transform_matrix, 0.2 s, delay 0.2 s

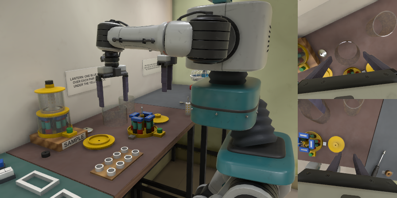R 364 -229 147, 1 1 -100, 1 -100 -1, 47. L 547 -38 106, 0 1 -100, -26 -97 -1, 128. Base. Camera -83 740 367, 48 -84 -25, -87 -49 -2
right matrix: 1.000 0.011 0.013 0.364 0.011 -1.000 0.007 -0.229 0.013 -0.007 -1.000 0.147; gripper: 0.047
left matrix: 0.966 -0.259 -0.003 0.547 -0.259 -0.966 0.006 -0.038 -0.005 -0.005 -1.000 0.106; gripper: 0.128
base: 0.000 0.000 0.000

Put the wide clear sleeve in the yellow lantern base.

right matrix: 1.000 -0.007 -0.004 0.371 -0.007 -1.000 -0.001 -0.248 -0.004 0.001 -1.000 0.138
left matrix: 0.966 -0.259 0.004 0.547 -0.259 -0.966 0.002 -0.037 0.003 -0.003 -1.000 0.106
